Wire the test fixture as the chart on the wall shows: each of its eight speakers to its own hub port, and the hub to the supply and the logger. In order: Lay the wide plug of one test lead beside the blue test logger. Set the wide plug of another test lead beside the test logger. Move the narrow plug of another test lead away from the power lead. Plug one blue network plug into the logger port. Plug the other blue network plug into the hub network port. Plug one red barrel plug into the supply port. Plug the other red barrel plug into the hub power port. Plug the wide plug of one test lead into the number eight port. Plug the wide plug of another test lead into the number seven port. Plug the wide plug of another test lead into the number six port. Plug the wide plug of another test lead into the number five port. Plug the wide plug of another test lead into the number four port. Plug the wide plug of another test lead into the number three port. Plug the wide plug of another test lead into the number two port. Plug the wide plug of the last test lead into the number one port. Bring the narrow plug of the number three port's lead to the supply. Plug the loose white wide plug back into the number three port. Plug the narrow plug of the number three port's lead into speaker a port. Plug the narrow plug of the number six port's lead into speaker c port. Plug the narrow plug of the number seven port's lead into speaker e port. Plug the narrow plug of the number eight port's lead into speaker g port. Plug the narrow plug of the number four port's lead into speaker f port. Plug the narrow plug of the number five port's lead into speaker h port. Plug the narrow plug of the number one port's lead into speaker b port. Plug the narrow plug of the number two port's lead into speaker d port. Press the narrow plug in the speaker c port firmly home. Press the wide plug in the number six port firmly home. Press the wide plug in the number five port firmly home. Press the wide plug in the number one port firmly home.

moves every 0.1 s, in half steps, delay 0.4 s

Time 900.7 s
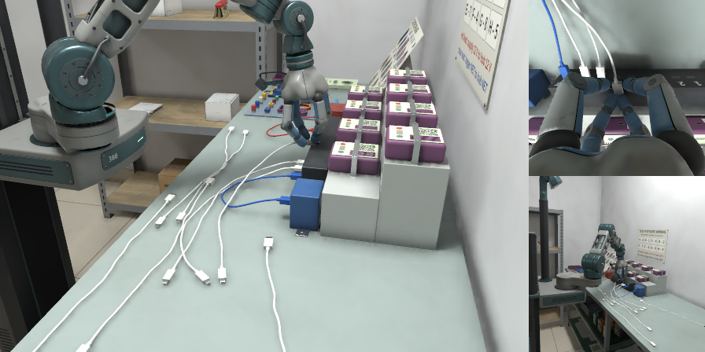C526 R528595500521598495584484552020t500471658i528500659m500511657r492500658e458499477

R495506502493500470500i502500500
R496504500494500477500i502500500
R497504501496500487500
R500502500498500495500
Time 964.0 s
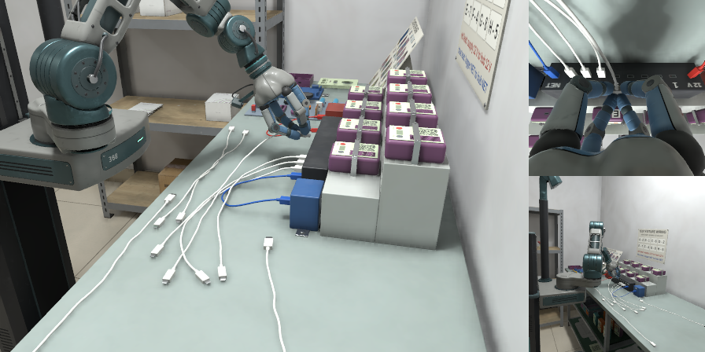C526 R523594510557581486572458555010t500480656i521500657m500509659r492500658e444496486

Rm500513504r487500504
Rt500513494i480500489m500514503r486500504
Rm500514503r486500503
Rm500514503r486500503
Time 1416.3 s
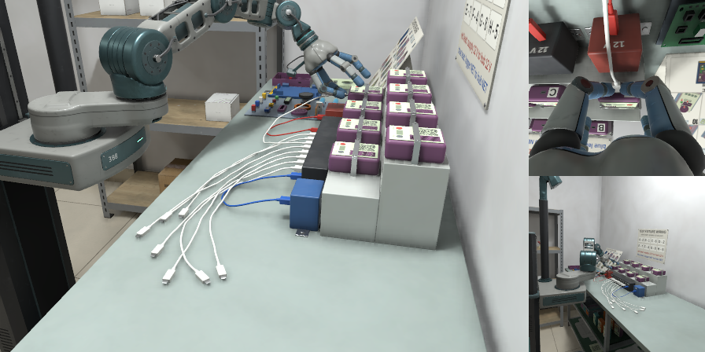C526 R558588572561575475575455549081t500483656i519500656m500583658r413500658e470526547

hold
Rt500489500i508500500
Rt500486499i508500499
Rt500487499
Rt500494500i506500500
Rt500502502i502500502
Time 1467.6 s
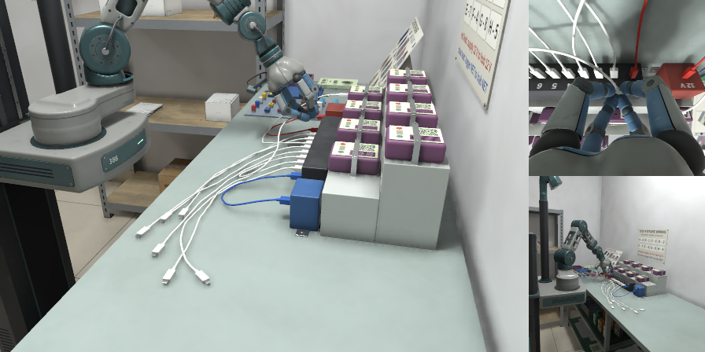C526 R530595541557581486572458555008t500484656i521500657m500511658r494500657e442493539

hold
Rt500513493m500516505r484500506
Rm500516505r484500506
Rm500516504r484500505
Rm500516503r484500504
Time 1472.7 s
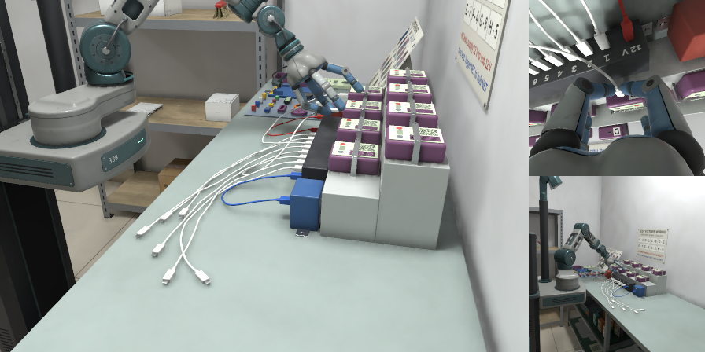C526 R544589536559577475580447527079t500484656i520500657m500582658r414500658e449498542

R510498494
R513498493501502498500
R513498493
R511498492
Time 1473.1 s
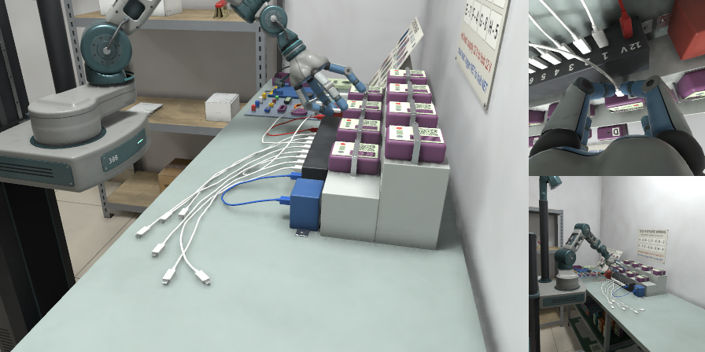C526 R546589536559577475581447527079t500484656i521500657m500583657r413500658e450499541

hold
R507498490
hold
hold
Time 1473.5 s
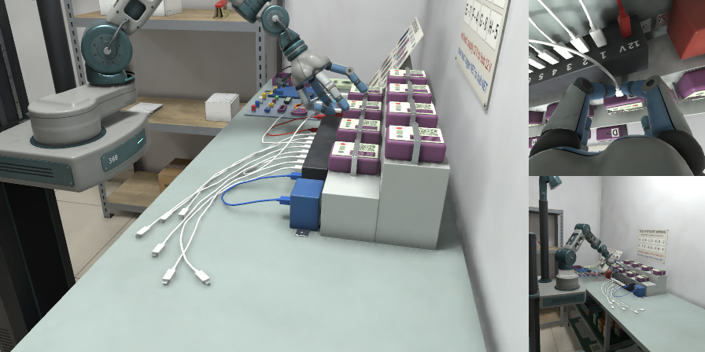C526 R546590536558577476581447526078t500485655i521500657m500583657r413500658e451499541

R505498494
R503498495
R497498496
R493500496
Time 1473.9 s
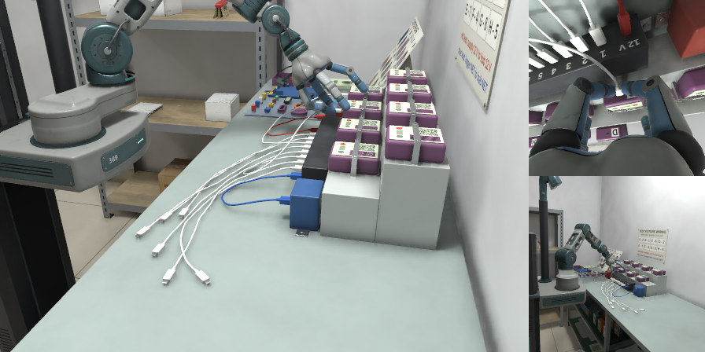C526 R547589536559577476581447526078t500485655i521500657m500583657r413500658e451499541

R489500499
R488502505
R490502506
R494500504
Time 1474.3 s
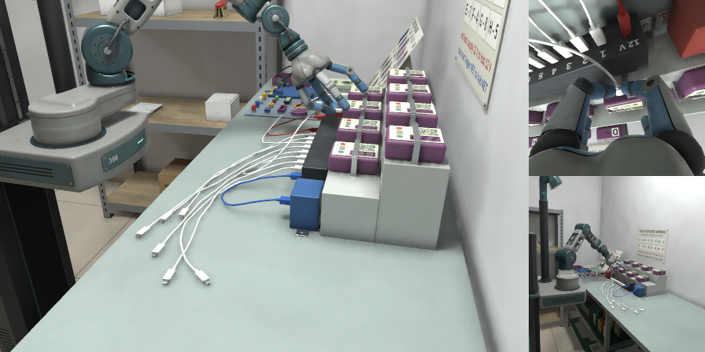C526 R546589535559577475581447526078t500486655i521500657m500583657r413500658e450499541

R496498503
hold
R500500500
hold
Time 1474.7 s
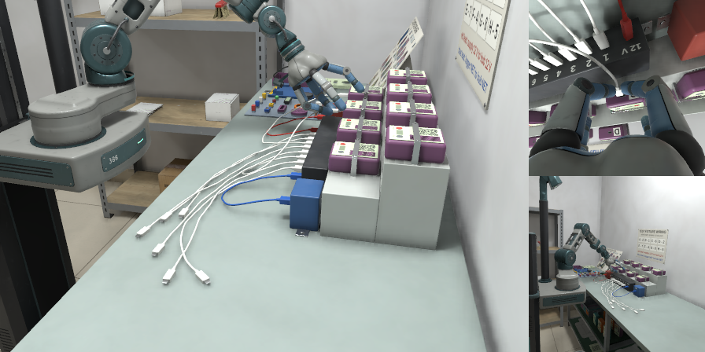C526 R544589536559577475580447526078t500486655i521500657m500583657r413500658e449498542

hold
Rt500507496i483500491
hold
hold
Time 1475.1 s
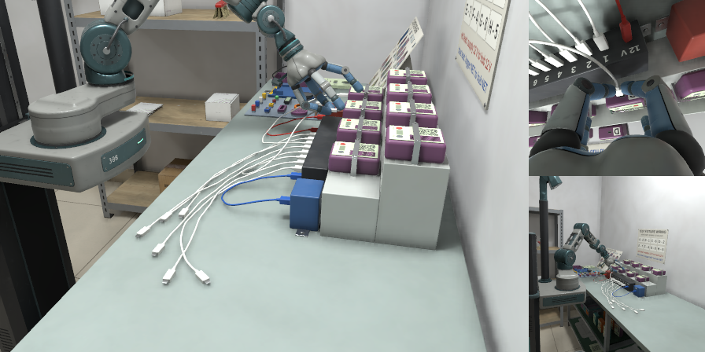C526 R544589536559577475580447526078t500486655i521500657m500583657r413500658e449498542

hold
Rt500507497
hold
hold
hold
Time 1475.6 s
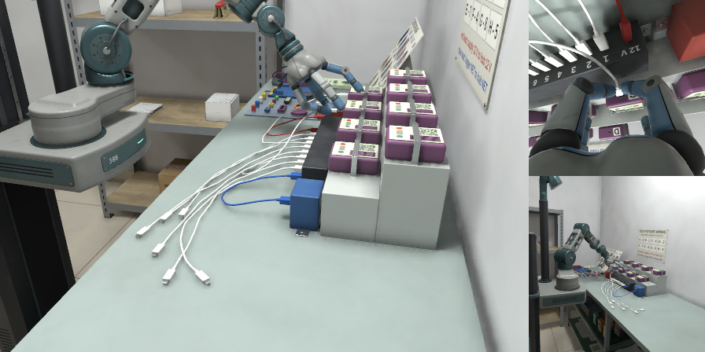C526 R544589536559577475580447526078t500485655i521500657m500583657r413500658e449498542

hold
hold
hold
hold
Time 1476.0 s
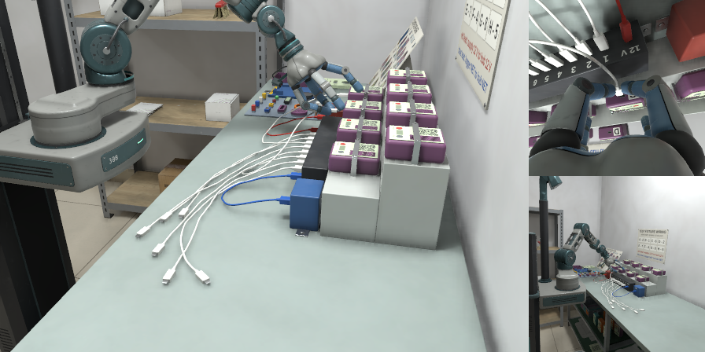C526 R544589536559577475580447526078t500485655i521500657m500583657r413500658e449498542

R499500497503496499500
R500500496505494498500
R504500493505492498500
R503500495506488496500
R502500496506488496500
R500498496506492496500
hold
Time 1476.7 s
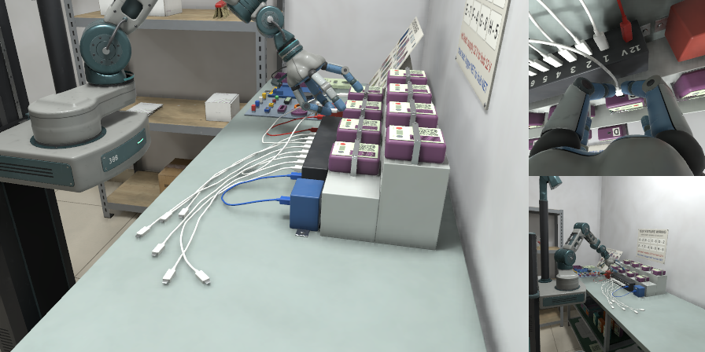C526 R544589536561577480579445527078t500485655i521500657m500583657r413500658e448497540

R500500500
hold
hold
R504500500
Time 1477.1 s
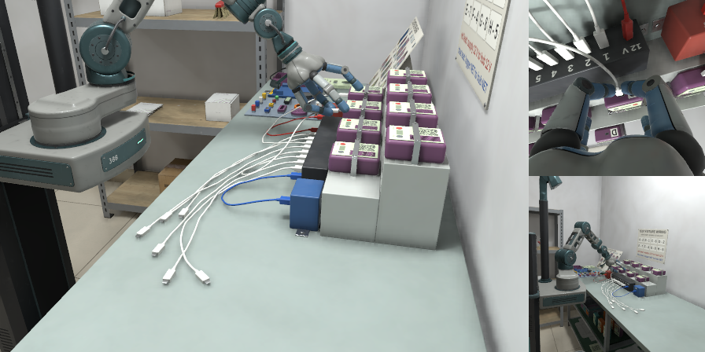C526 R545589535563576486576442530078t500485655i521500657m500583657r413500658e447496537

R507500499
R507500499
R506498496
R506498496
R505498498
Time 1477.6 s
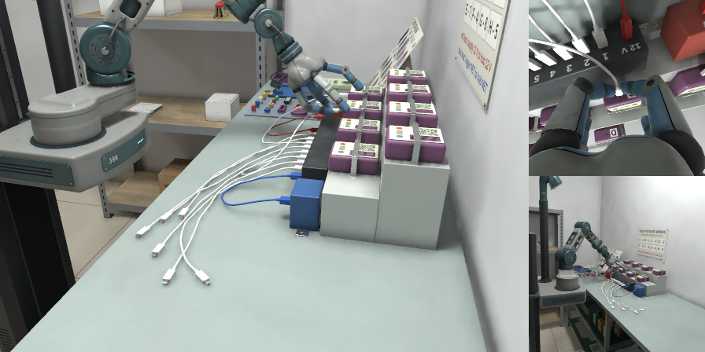C526 R545589536563576486576442530078t500485655i521500657m500583657r413500658e447496537

R505500498
R505498498
hold
hold
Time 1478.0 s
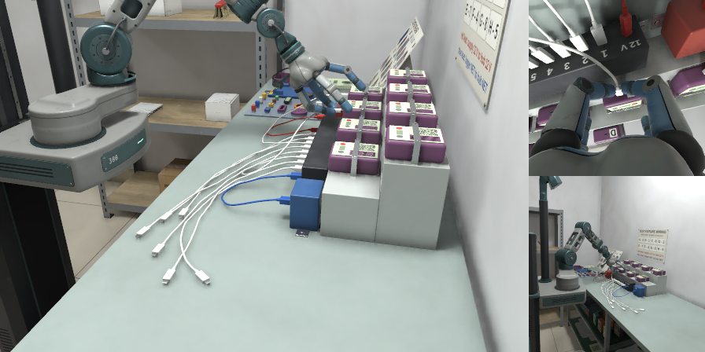C526 R546589535563576486576442530079t500485655i521500657m500583657r413500658e449496537

hold
R504500500487500503500
R506500501479500505500
R506498501482500504500
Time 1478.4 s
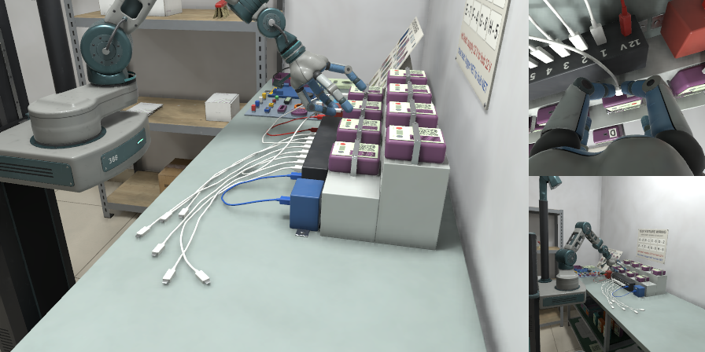C526 R546589535563576486576443530079t500485655i521500657m500583657r413500658e449496537

R505498498490500502500
hold
hold
hold
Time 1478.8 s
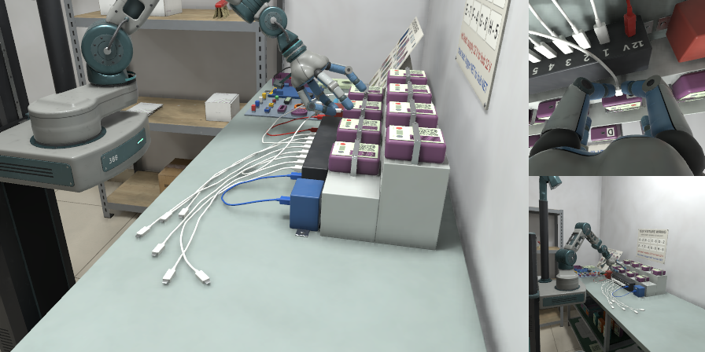C526 R547589536561577479578448536079t500485655i521500657m500583657r413500658e450498540

R505498494509500496500
R506498492519500494500
R506498492519500494500
R511498492
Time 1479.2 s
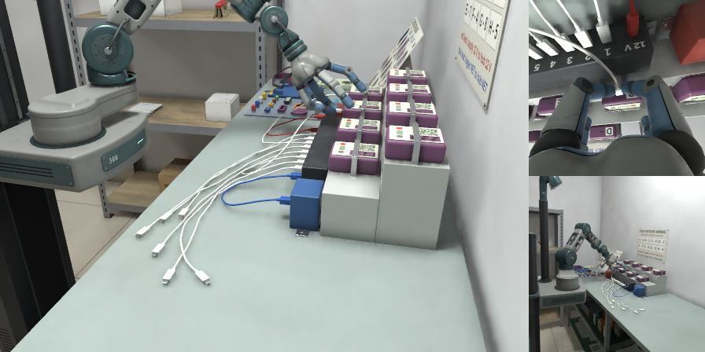C526 R547589536560577478578449537079t500485655i521500657m500583657r413500658e450498540

R512498495501502498500
R513498493496502500500
R507500495498500499500
hold
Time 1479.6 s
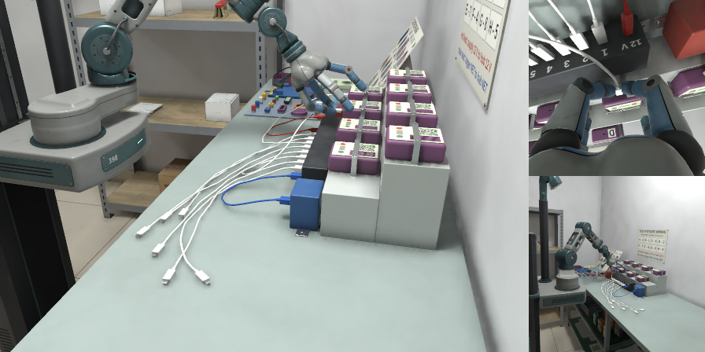C526 R547589535562577486576444532079t500485655i521500657m500583657r413500658e449496537

hold
R507500495501502498500
hold
hold
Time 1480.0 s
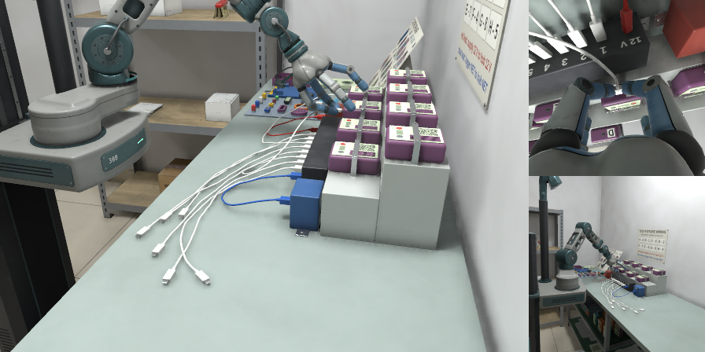C526 R548589535562577485576444532078t500485655i522500657m500583657r413500658e450497537

R505498494
hold
hold
hold
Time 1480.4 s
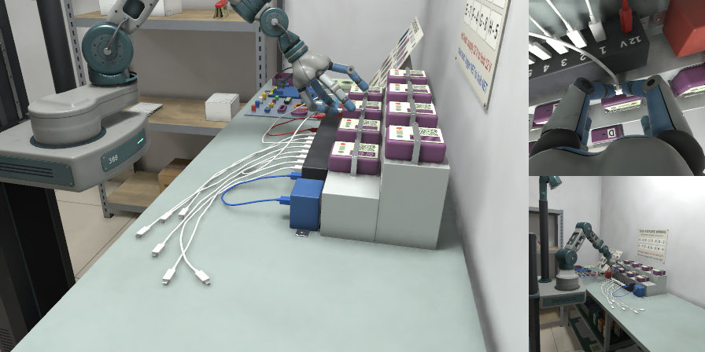C526 R548589535563577485576444531078t500486655i522500657m500583657r413500658e450497537

R505498494498500499500
hold
R506500492498502499500
R507500490498502499500
hold
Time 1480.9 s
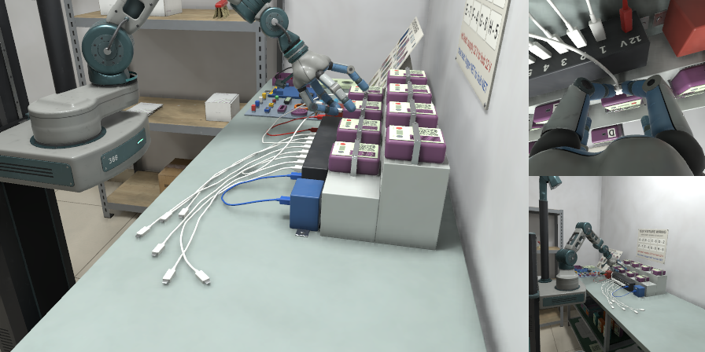C526 R548589535563577485576444532078t500486655i522500657m500583657r413500658e450497537

R509498491
hold
hold
Rt500507501i492500500
